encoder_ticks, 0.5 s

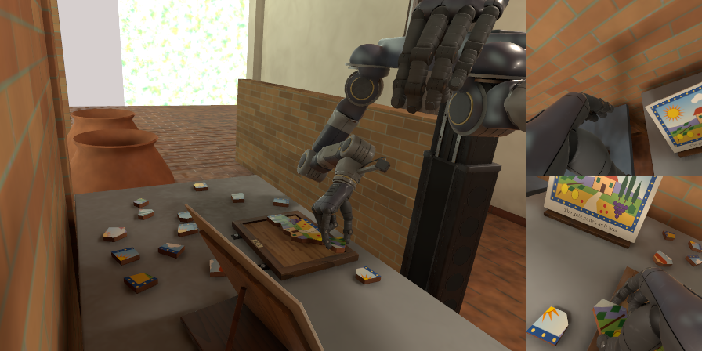R joints 39 24 -113 123 -5 -82 73, 279 74 65, -8 31 -95, 97 25 0, 27, tips 14 17 124, 15 74 125, 7 45 63, -10 43 56, -22 42 51. L joints 81 103 -43 98 81 -109 44, 402 411 443, 0 0 -100, -87 -50 0, 96, tips 15 12 123, 21 -106 124, 4 -106 125, -13 -107 122, -28 -104 102. Torso joints 582. Base. Camera 696 745 475, -30 -90 -32, -95 30 6
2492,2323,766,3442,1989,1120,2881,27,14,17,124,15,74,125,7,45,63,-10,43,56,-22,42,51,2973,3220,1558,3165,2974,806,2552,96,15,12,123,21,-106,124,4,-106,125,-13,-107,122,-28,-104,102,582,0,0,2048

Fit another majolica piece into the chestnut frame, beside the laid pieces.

2584,2278,669,3432,1807,957,3123,13,15,32,122,17,59,122,7,45,63,-10,43,56,-21,41,51,2973,3220,1558,3164,2974,806,2552,96,15,12,123,21,-106,124,4,-106,125,-13,-107,122,-28,-104,102,581,0,0,2048
